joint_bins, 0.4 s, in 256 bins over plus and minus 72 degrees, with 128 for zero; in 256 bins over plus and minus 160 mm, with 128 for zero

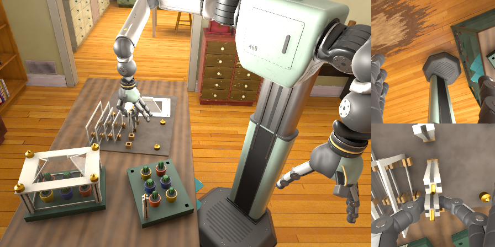R joints 95 68 -123 105 -61 -6 -6, 439 -415 129, 1 0 -100, -65 76 0, 11, tips 0 -17 143, 23 88 140, 0 12 145, -23 88 140. L joints 144 61 -140 116 -80 21 -110, 448 382 378, -1 0 -100, 40 -92 0, 126, tips 0 76 145, 23 -74 147, 0 -74 147, -23 -74 147. Torso joints 925. Base. Camera 931 440 847, -56 -56 -61, -74 67 6

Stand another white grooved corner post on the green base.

128 127 128 128 128 128 128 0 128 127 129 128 128 128 128 128 128 128 124 130 128 128 128 128 128 128 128 255 128 128 128 128 128 128 128 128 128 128 128 128 128 128 128 128
